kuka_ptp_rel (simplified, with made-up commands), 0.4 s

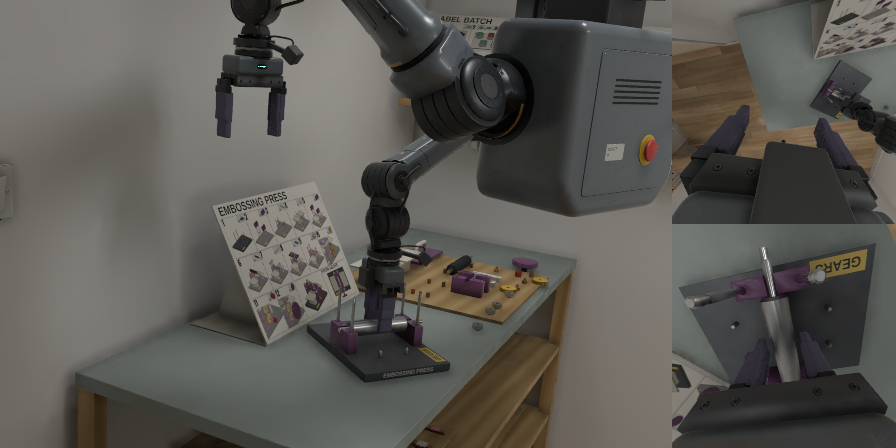R joints 82 3 -117 93 -63 -10 105, 372 18 915, 0 0 -100, -97 26 0, 44. L joints -23 139 33 114 -69 39 146, 431 315 1299, 0 0 -100, 0 -100 0, 94. Torso joints 631. Base. Camera -666 1095 1459, 72 -65 -23, -66 -75 8

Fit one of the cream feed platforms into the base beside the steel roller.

R: PTP_REL {A1 7.94, A2 4.60, A3 4.09, A4 10.16, A5 -3.75, A6 2.34, A7 3.37}
L: PTP_REL {A1 0.11, A2 0.03, A3 0.07, A4 0.03, A5 -0.07, A6 0.18, A7 0.04}
SET_torso({t1 -1.5})
